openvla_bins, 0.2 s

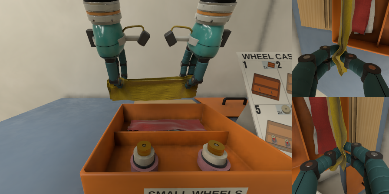R 122 -42 311, 0 69 72, 0 -72 69, 0, tips 0 -5 147, 12 9 148, -12 9 148. L -75 -42 309, 0 69 73, 0 73 -69, 0, tips 0 5 146, 12 -8 148, -12 -8 147. Base. Head 0 16. Camera 224, 0 -96 -28

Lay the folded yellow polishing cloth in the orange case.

128 128 128 128 128 128 0 128 128 128 128 128 128 128 128 128 128 128 128 128 128 128 0 128 128 128 128 128 128 128 128 128 138 108 128 128 128
